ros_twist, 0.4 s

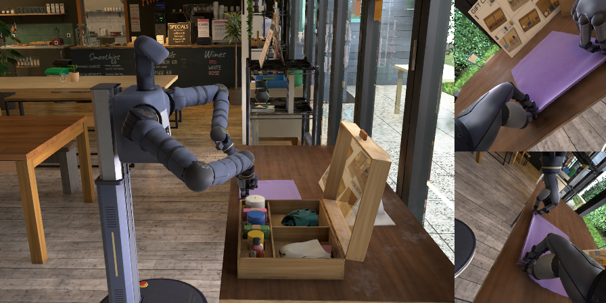R 433 -57 25, 1 1 -100, 10 100 1, 1, tips 16 37 126, 24 52 126, 5 53 126, -10 43 56, -22 42 51. L 414 157 27, -2 0 -100, -100 7 2, 0, tips 15 -39 125, 24 -49 125, 7 -51 126, -10 -43 56, -22 -41 51. Base. Camera 458 -1743 743, -5 95 -30, 100 5 -2

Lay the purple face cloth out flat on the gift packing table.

right_twist: {linear: {x: -0.005, y: 0.002, z: -0.006}, angular: {x: -0.03, y: 0.00, z: 0.01}}
right_gripper: {position: 0.000}
right_thumb: {thumb_x: 0.000, thumb_y: 0.000, thumb_z: 0.000}
right_index: {index_x: 0.000, index_y: 0.000, index_z: 0.000}
right_middle: {middle_x: 0.000, middle_y: 0.000, middle_z: 0.000}
right_ring: {ring_x: 0.000, ring_y: 0.000, ring_z: 0.000}
right_little: {little_x: 0.000, little_y: 0.000, little_z: 0.000}
left_twist: {linear: {x: -0.002, y: 0.001, z: -0.008}, angular: {x: 0.01, y: 0.01, z: -0.02}}
left_gripper: {position: 0.000}
left_thumb: {thumb_x: 0.000, thumb_y: 0.000, thumb_z: 0.000}
left_index: {index_x: 0.000, index_y: 0.000, index_z: 0.000}
left_middle: {middle_x: 0.000, middle_y: 0.000, middle_z: 0.000}
left_ring: {ring_x: 0.000, ring_y: 0.000, ring_z: 0.000}
left_little: {little_x: 0.000, little_y: 0.000, little_z: 0.000}
cmd_vel: {linear: {x: 0.000, y: 0.000}, angular: {z: 0.000}}
